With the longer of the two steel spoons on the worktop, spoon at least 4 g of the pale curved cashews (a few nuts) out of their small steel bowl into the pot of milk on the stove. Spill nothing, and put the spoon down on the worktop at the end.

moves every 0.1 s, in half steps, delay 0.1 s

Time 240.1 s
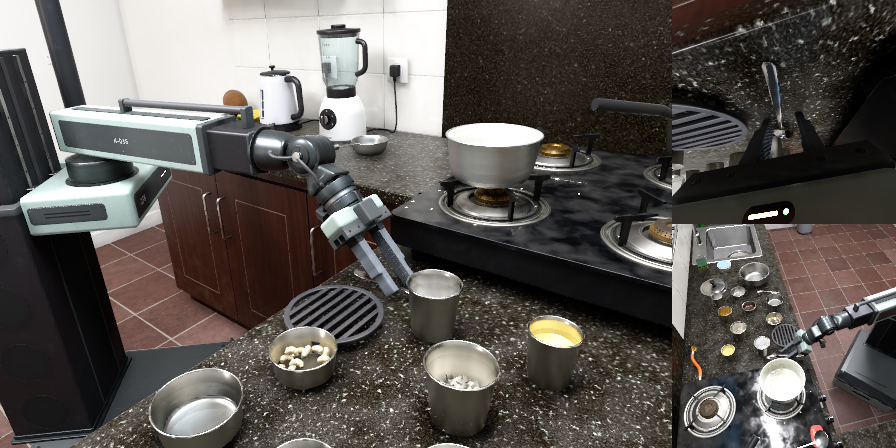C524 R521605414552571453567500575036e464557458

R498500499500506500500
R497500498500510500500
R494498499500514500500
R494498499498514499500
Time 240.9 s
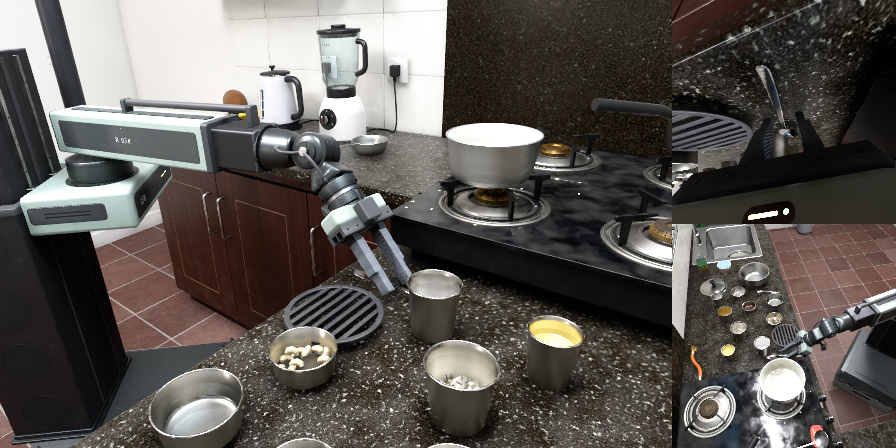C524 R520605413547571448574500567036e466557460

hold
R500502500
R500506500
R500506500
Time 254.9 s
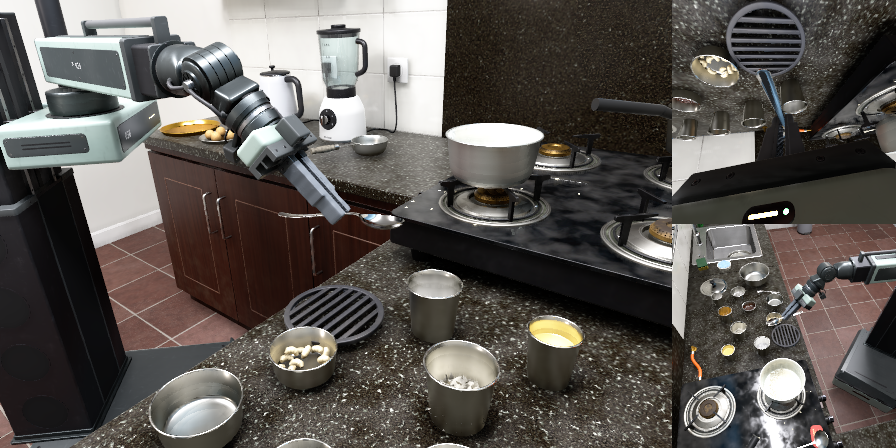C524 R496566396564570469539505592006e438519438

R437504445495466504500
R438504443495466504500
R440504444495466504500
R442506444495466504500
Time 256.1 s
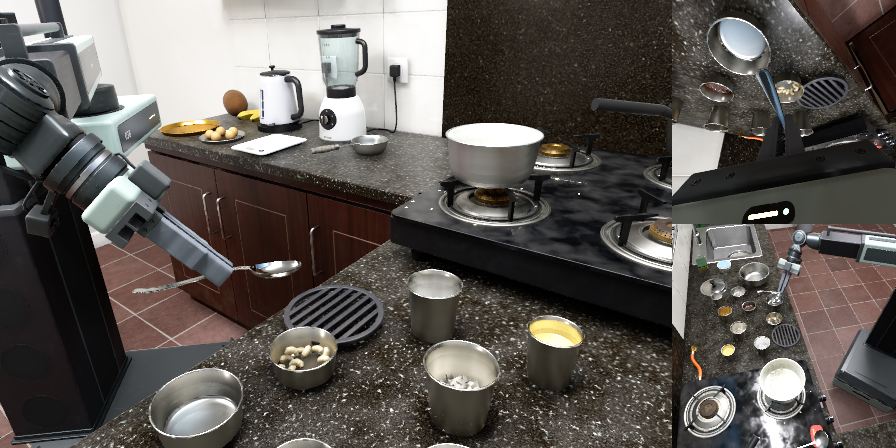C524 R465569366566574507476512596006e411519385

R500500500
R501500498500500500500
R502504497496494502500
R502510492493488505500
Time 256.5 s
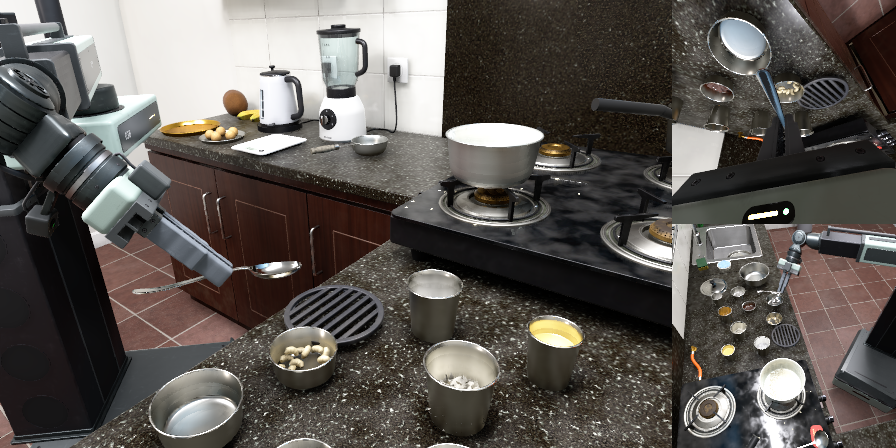C524 R465569366566575507476513596006e411519385

R504516486486482508500
R507522483481478512500
R509526484479478516500
R508526486479478516500
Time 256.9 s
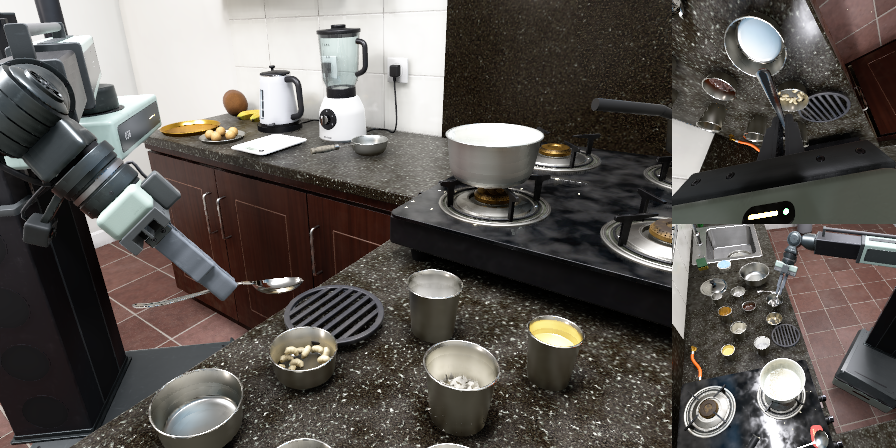C524 R466573363559581507461521590006e416519382

R506524490477480517500
R508524491474482517500
R507520492474486517500
R506518497472488516500
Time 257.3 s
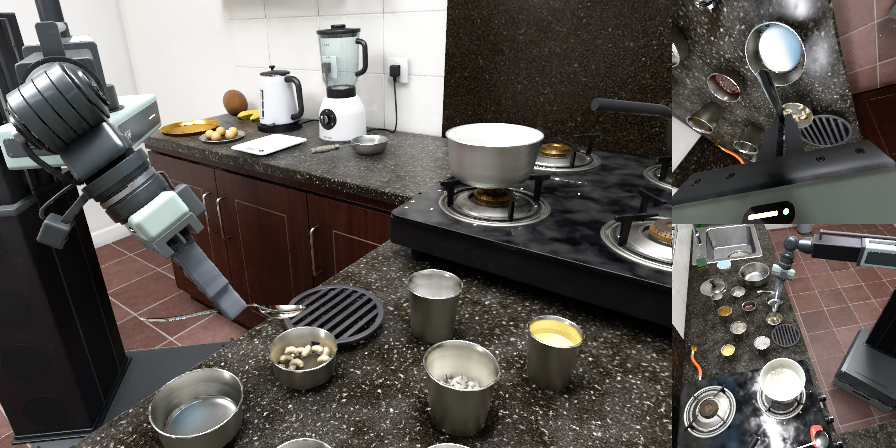C524 R468578361547588500445530578006e424519383

R504512500470492515500
R506506501469494517500
R505500503469496517500
R504496505469496514500
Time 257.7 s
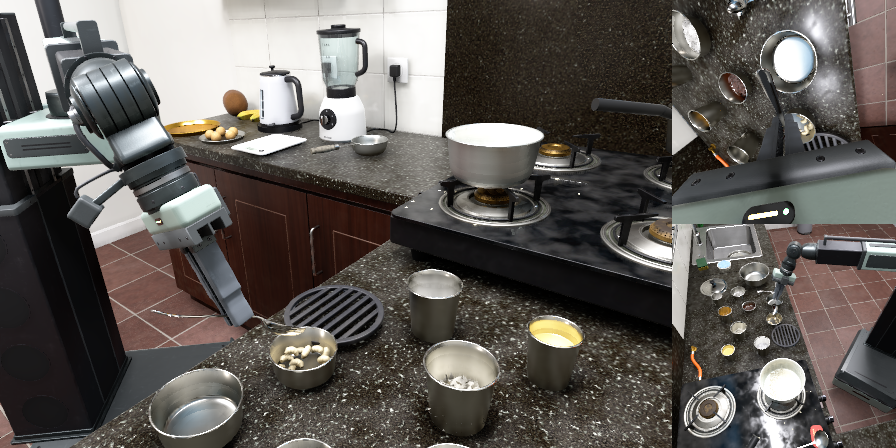C524 R469580360536592483436538567006e431519392

R504494505469496514500
R507492504471496518500
R511492504474494522500
R511492504476490525500
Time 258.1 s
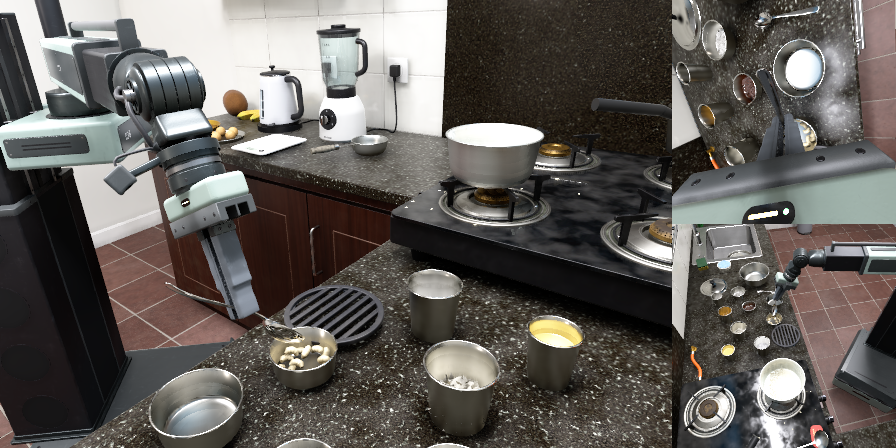C524 R470579361525589463428543555006e437519405

R512494503481490526500
R515494502484490528500
R518494501486490531500
R518494501489492531500
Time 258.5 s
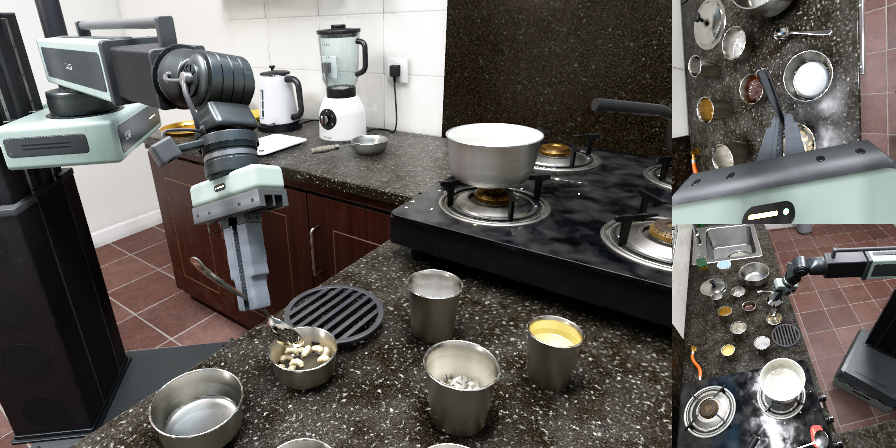C524 R473577362510587452416534543006e448519413

R516494500492494526500
R512496500496494519500
R506498501
R502498501499500502500
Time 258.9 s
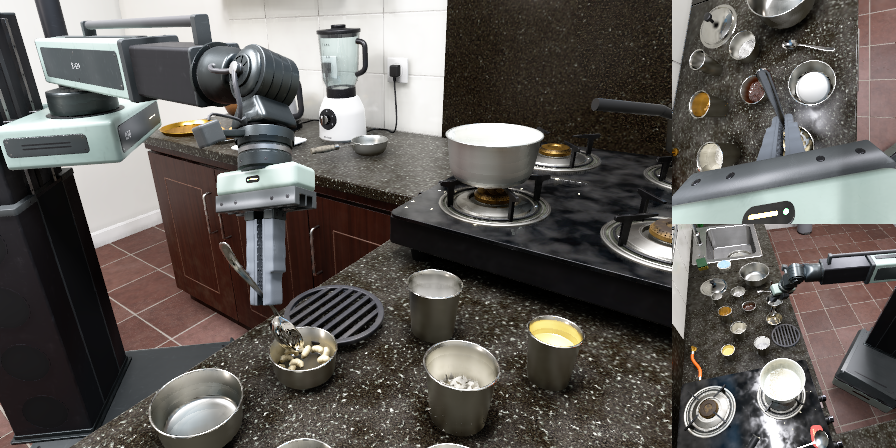C524 R476576362498585448410520537006e460519415

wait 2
R500500500
hold
R500502500
hold
R500502500
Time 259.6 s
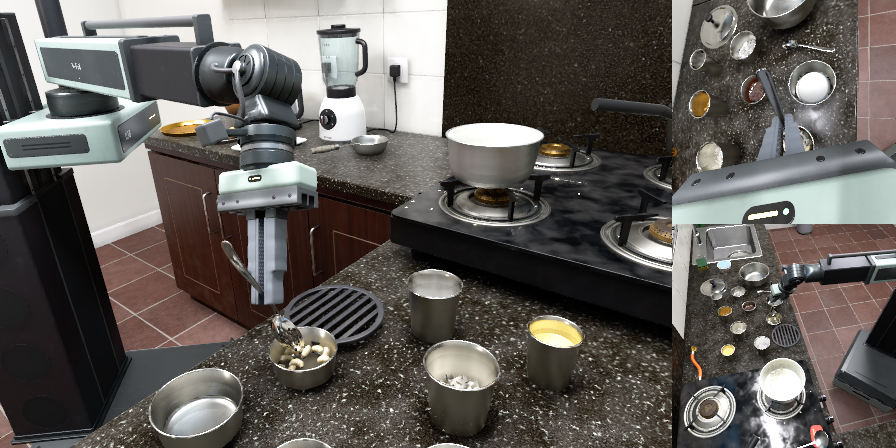C524 R476576362498585448410521538006e460519415

R500504500
R500506500
R500506500
R500506500
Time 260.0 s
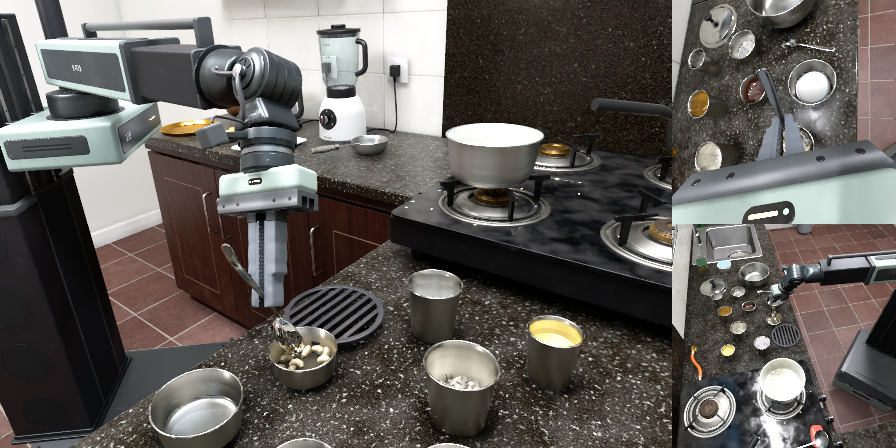C524 R476577362498585448410521538006e460520415

R500508500
R500508500
R500508500
R500508500
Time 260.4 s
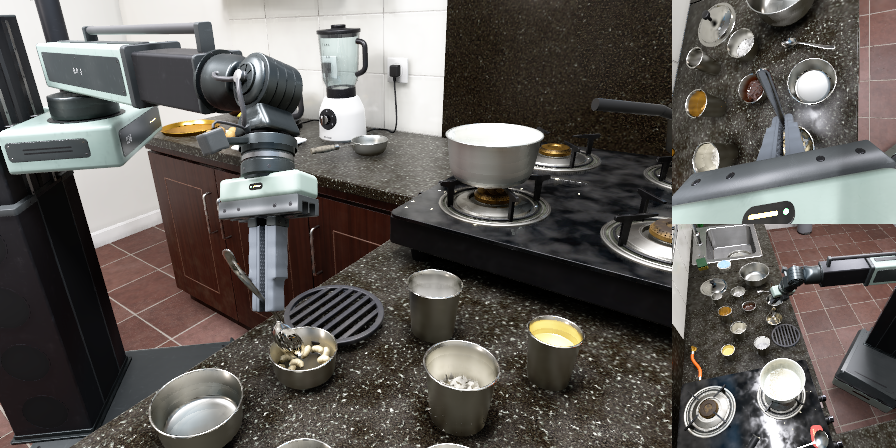C524 R476579362498585448410521538006e460522415

R500508500
R500508500
R500510500
R499510502
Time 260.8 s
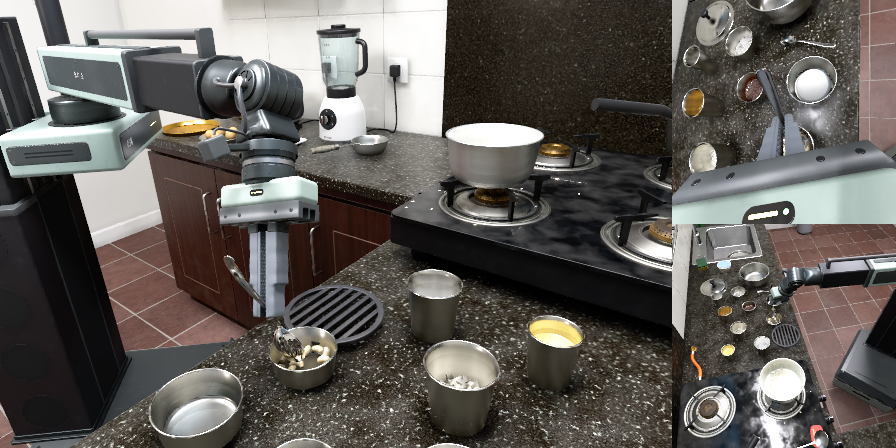C524 R476581362498585448410521538006e460523415

R499510502
R500510500
R500510500
R500510500
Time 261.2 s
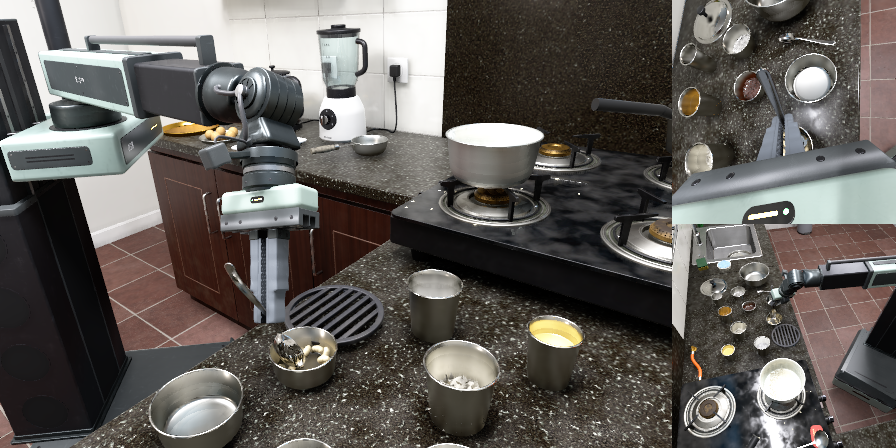C524 R476583362498585448410521538006e460526415

R500510500
R500510500
R500508500
R500508500
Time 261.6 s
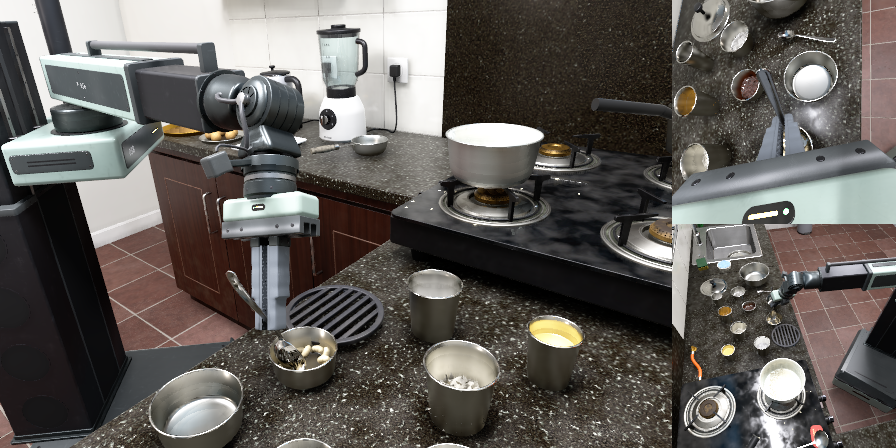C524 R476585362498585448410521538006e460528415

R500508500
R500508500
R500500500
hold
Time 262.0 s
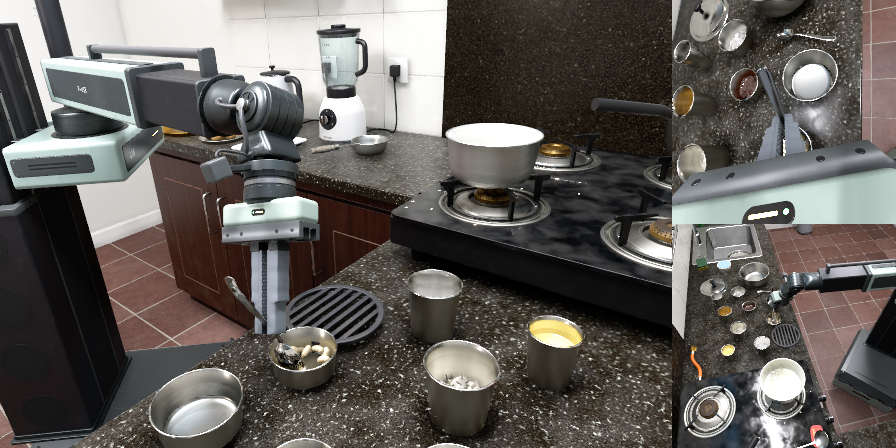C524 R476587362498585447410521538006e460530415

hold
R500498500
hold
hold
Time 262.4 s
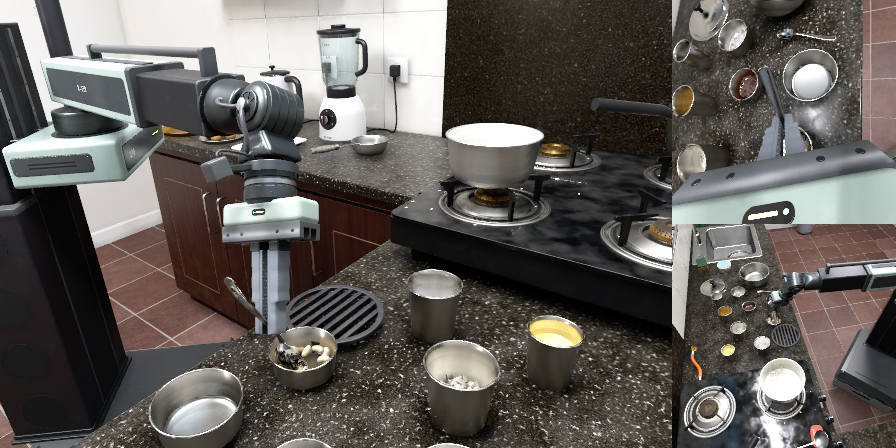C524 R476587362498585448410521538006e460529415

hold
R500500500
R500502500
hold
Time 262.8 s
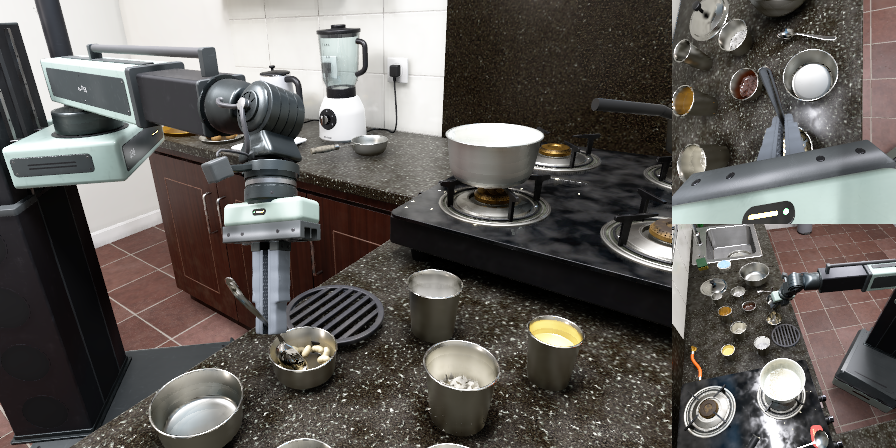C524 R476587362498585448410521538006e460529415

hold
hold
hold
hold
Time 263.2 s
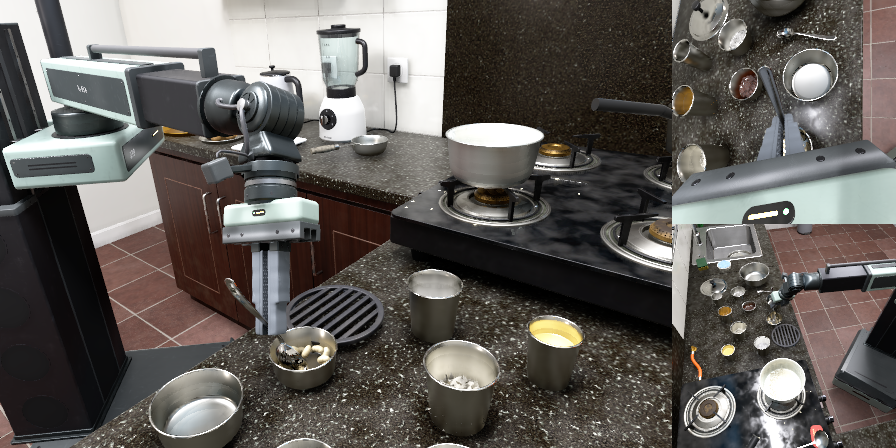C524 R476587362498585448410521538006e460530415

hold
hold
hold
R501500505
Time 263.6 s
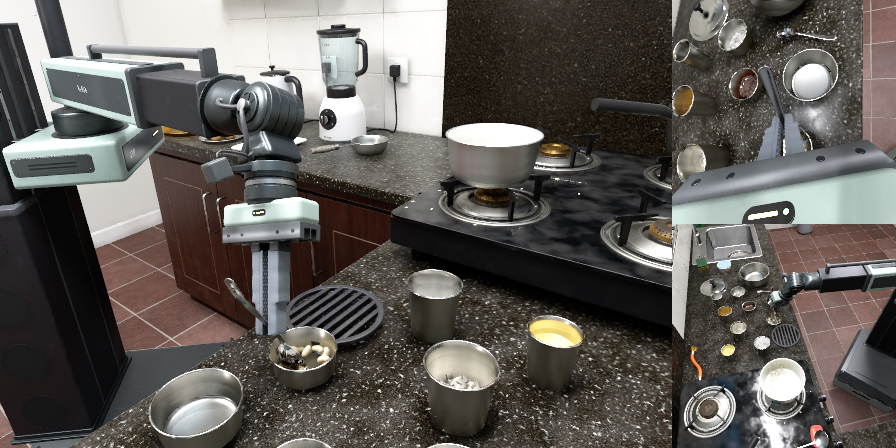C524 R476587362498585448410521538006e460530415

R504500509
R503500511
R503502511
R504502509
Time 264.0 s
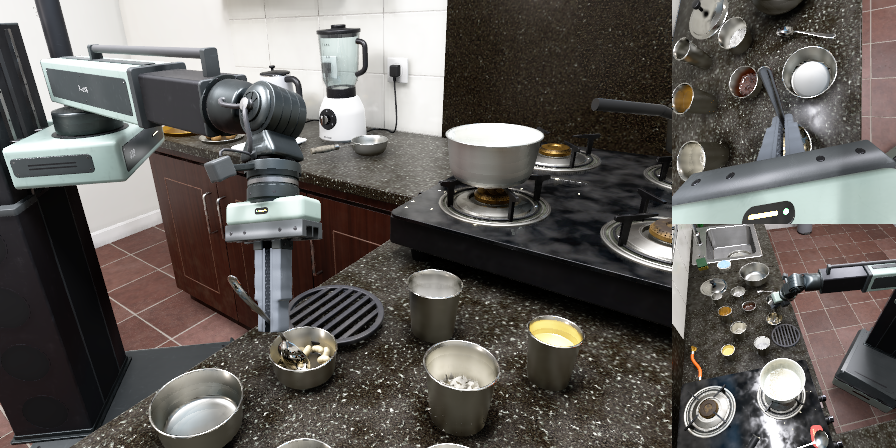C524 R477587364498585448410521538006e461530417

R506502510
R506502510
R506500510
R504500509502500501500
